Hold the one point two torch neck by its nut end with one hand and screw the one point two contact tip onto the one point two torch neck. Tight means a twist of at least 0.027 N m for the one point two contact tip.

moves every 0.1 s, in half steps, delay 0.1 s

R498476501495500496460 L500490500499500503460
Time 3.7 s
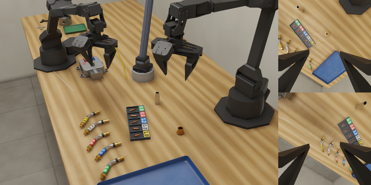C533 R457649529499600501587501451066 L523637483501600500587499451066

R499476498489504492460 L496496502499508503460
R496478493479508487460 L493504504498520501460
R491472489467514477463 L486514508500540500461
R485458485456518470500 L478524514500564500500
R479454479445524462500 L471534518500586500500
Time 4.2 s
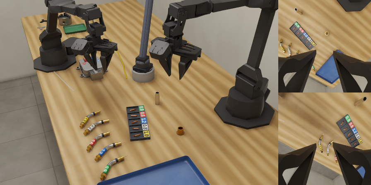C533 R457653527505600492584491447026 L522638484501600500577499437028

R477456474435528453500 L465538524501602502500
R474458469428530444500 L463540527501610502500
R470458466421530436500 L461540528500616500500
R470458466418530431500 L460542531500618500500
R474458469416528427500 L459542529500618500500
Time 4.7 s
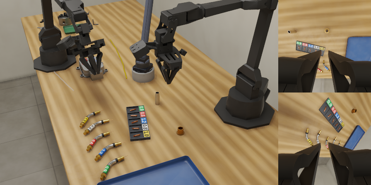C533 R454653522527585454566449445016 L516645488501600500522500402016

R476458472421524427500 L461544528501618502500
R479458479425518430500 L461546528501618502500
R480456484434512434500 L462546530501618502500
R481456490441510439500 L462548530500618500500
R484460493449506448500 L462548530500618500500
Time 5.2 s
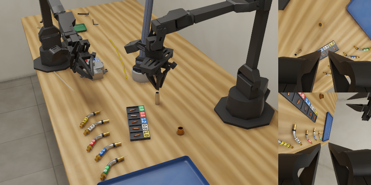C533 R451652517545538419526408471016 L509653494500600500443500418016

R488474495459502459500 L461546528500618500500
R491488496470502471500 L455542527499618503500
L452538524497616504500
R495494498 L450534525498618505500
L450534525498618505500
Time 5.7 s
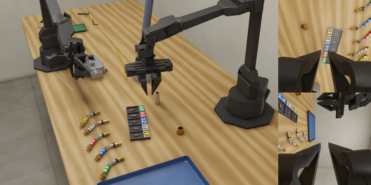C533 R449648516549508413504400493016 L502662499500600500401500484016

L452532524498618505500
L452532524497618504500
R497496499 L454532525497614504500
L454536525497610504500
L462542523499596503500
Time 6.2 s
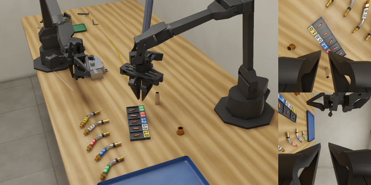C533 R449648516549507413504400494016 L495670504500600500421500561016

L471552518499578503500
L482550512501554502500
L491546509500532500500
L498534508
hold
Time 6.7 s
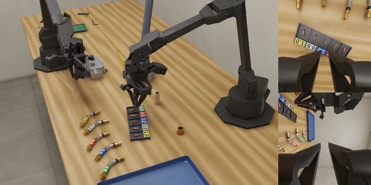C533 R449648516549507413504400494016 L491679506500600500454500589016

hold
hold
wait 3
L492502498499500503500
L484506495497500504500
L476518493496500502500
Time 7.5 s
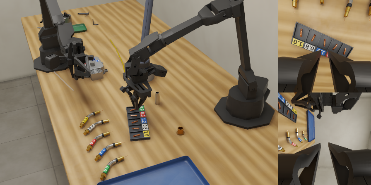C533 R449648516549507413504400494016 L491681507500600500455500589016

L472530490496500500500
L467538491497500499500
L469540490496500497500
L470534491
L476524493
